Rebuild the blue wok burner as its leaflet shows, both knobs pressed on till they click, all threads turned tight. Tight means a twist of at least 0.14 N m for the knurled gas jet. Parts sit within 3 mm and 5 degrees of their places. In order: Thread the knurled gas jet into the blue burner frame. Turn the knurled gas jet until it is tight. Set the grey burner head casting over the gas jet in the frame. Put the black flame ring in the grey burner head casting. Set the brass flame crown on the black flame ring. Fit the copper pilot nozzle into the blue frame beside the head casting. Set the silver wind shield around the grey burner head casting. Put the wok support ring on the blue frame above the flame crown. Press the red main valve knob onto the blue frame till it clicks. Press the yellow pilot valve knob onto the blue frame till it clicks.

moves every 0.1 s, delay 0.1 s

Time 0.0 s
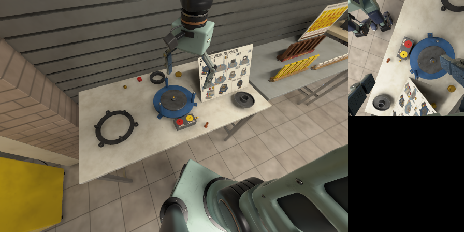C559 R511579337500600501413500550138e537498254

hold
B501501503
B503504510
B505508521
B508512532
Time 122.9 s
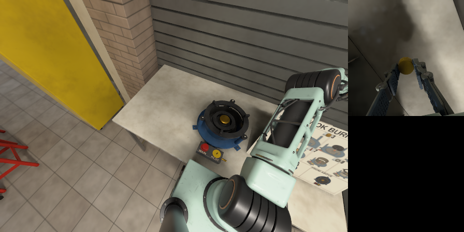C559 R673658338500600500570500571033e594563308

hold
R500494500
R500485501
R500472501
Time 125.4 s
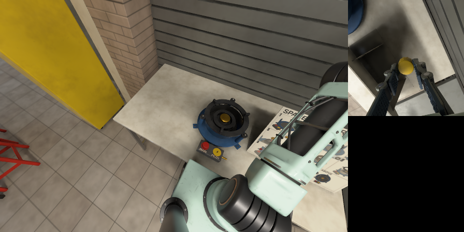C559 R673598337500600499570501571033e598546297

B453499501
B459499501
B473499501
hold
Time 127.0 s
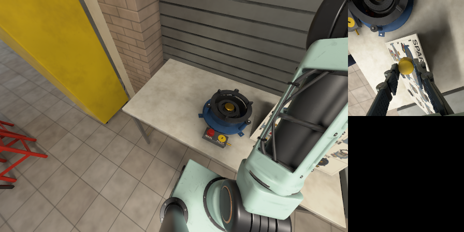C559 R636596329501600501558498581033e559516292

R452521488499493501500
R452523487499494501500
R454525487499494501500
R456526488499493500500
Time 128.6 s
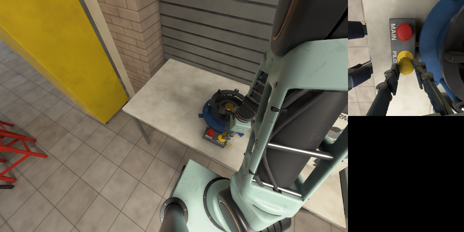C559 R569651312500600500526500597033e533507280

R499500500
hold
hold
hold
hold
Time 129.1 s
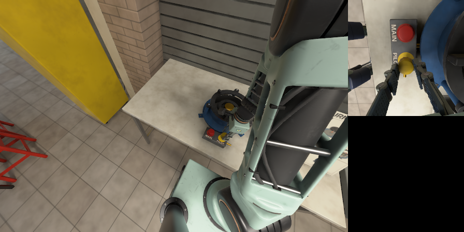C559 R568652312500600501526499597033e533507282

R500500501
hold
hold
R500505499
R499510499
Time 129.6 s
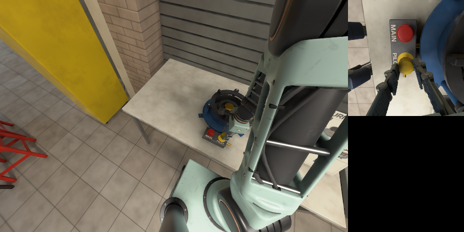C559 R568652312500600501526499597033e533507282

R500510499
R500507500
R500506500
R500506500
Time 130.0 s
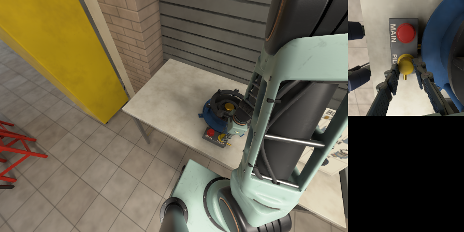C559 R568656312500600501526499597033e535509285

hold
R500501500
hold
hold
R500503500
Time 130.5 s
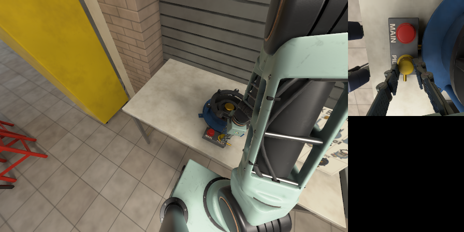C559 R568657312500600501526499597033e535510287

R500505500
R500506500
R499507500
R499509500
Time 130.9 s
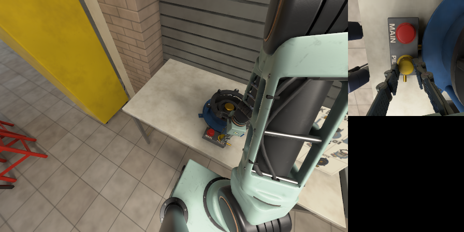C559 R568658312500600501526499596033e536511288

R499511500
R499512500
R499512499
hold
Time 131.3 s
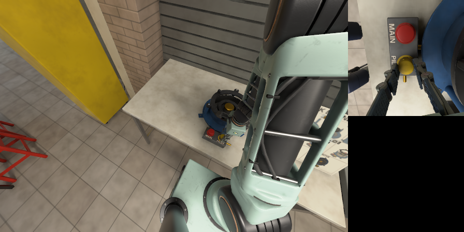C559 R569659313500600501527499596033e537511288

R499512500499499501500
hold
hold
R499509499
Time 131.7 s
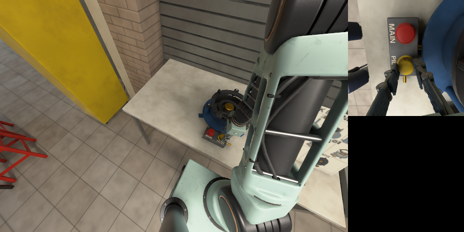C559 R569659313500600501526499596033e537511289

R499507499
R499505500
R499504500
R499503500
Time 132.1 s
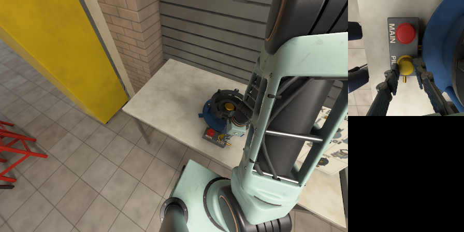C559 R568659312500600501526499597033e537511288

R499502500
R499501500
R499500500
hold
R499499500
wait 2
R499499500500500500515
hold
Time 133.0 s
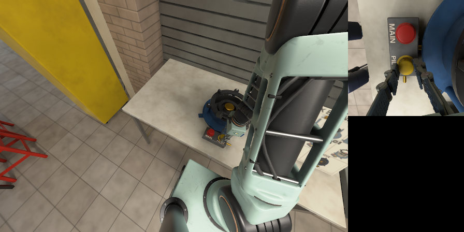C559 R568659312500600501526499597033e537511288

hold
hold
hold
hold
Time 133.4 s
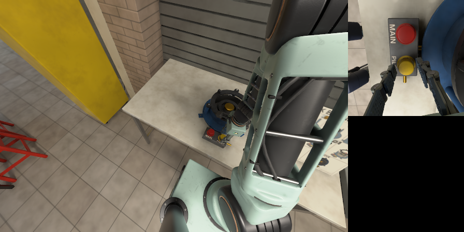C559 R568658312500600501526499597048e537510287

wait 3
Re505499499
Re509498498
R500498500500500500527e508497495
R500492500
